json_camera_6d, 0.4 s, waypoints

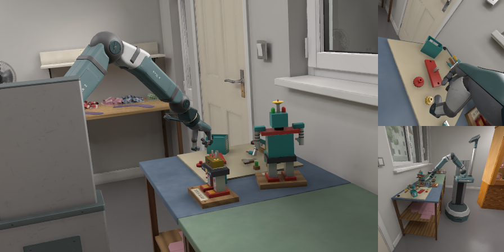R 54 93 1687, 8 97 23, 72 -21 66, 18, tips 17 23 106, 17 69 107, 6 43 74. Base. Camera 557, -8 -97 -22
{"arm": {"position": [0.054, 0.093, 1.687], "rotation": [-0.691, -0.112, 0.714, 0.719, -0.214, 0.662], "gripper": 0.018, "thumb": [0.017, 0.023, 0.106], "index": [0.017, 0.069, 0.107], "middle": [0.006, 0.043, 0.074]}, "base": [0.000, 0.000, 0.000]}

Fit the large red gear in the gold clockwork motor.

{"arm": {"position": [0.046, 0.097, 1.747], "rotation": [-0.746, -0.087, 0.660, 0.660, -0.217, 0.719], "gripper": 0.017, "thumb": [0.017, 0.025, 0.106], "index": [0.017, 0.069, 0.108], "middle": [0.006, 0.043, 0.075]}, "base": [0.000, 0.000, -0.002]}
